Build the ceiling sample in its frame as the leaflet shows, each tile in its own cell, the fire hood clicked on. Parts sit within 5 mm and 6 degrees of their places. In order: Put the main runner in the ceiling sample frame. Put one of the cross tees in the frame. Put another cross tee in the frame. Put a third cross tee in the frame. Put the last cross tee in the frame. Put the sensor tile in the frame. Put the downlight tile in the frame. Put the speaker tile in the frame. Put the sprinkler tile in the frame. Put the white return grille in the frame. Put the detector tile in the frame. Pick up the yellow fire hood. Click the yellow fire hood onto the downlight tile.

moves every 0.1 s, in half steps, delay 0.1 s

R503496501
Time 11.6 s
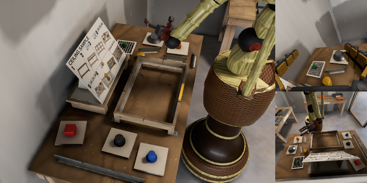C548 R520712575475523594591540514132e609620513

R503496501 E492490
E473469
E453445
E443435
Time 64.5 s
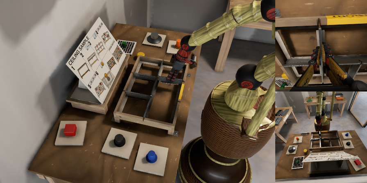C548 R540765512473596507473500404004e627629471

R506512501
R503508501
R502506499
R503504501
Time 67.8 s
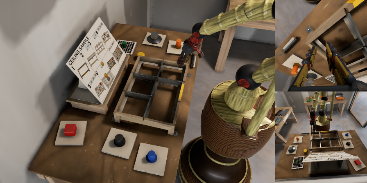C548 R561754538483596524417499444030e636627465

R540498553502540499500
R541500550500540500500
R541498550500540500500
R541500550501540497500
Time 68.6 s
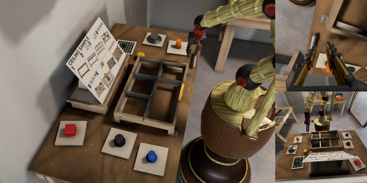C548 R577755558499596528400499497030e629627472

R536528546502532499500
R530542540502528499500
R520544528502518499500
R511536514
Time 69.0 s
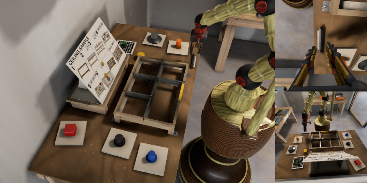C548 R584760568505596527402499520030e624629480

R505520504502502499500
hold
hold
hold
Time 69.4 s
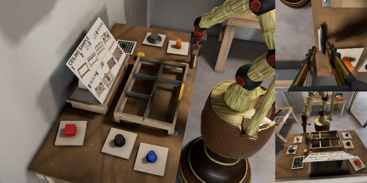C548 R585766570506596527403500523030e622631484

hold
hold
R502498496
hold
hold
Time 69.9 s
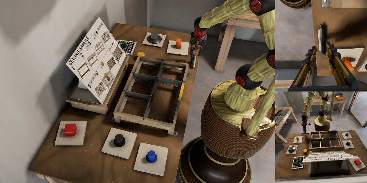C548 R585766569506596527403500523030e622631483

hold
R500512504
R500528512500502500500
R502548518
R503554519501502502500
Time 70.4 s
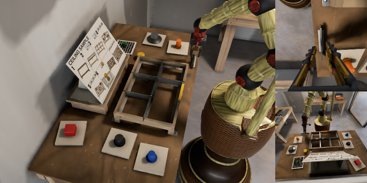C548 R585769570507596527403500524030e621632486

R507550515
R506534510
R504516502
hold
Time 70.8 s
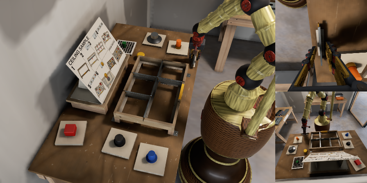C548 R586779574506596527403500525030e617636493

hold
hold
R502498499500500500470
hold
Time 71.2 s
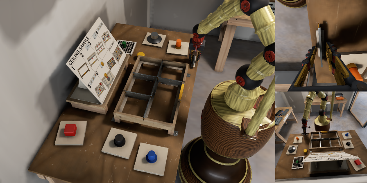C548 R586780574506596527403499525030e617637494

hold
hold
hold
hold
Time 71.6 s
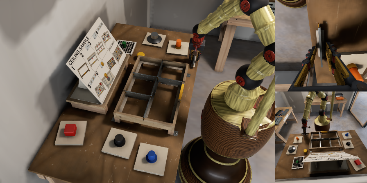C548 R586780574506596527403500525027e617637494

hold
hold
hold
hold
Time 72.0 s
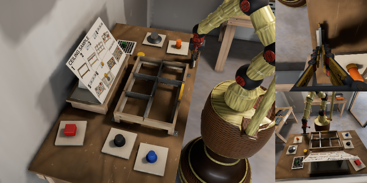C548 R586780574506596527403499525005e617637494

hold
hold
hold
hold
R501478497
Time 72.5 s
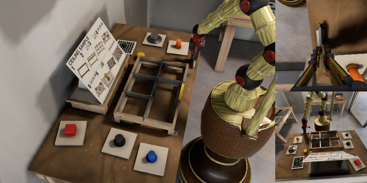C548 R586780574506596527403499525004e617637494

R501458497
R499428494500498500500
R496410486498496501500
R485398472498488501500
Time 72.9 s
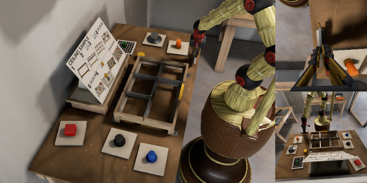C548 R585770574506596527403499524004e619634490

R476404451497480499500
R465424430496470498500
R456446414494464499500
R451470408493460500500
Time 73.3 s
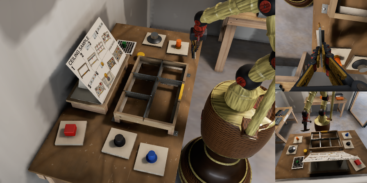C548 R579753563502596527400500508004e627627476

R451486408493458500500
R453496409493458500500
R453498409493458500500
R451498408491460501500
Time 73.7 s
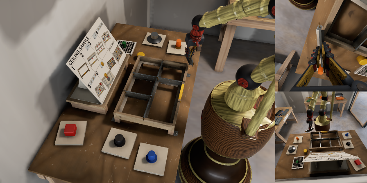C548 R569750544496597524402501479004e633625467

R453500407493460500500
R451500408493458500500e515502498
R451500408493458500500e511502503
R451498408493458500500e504500507
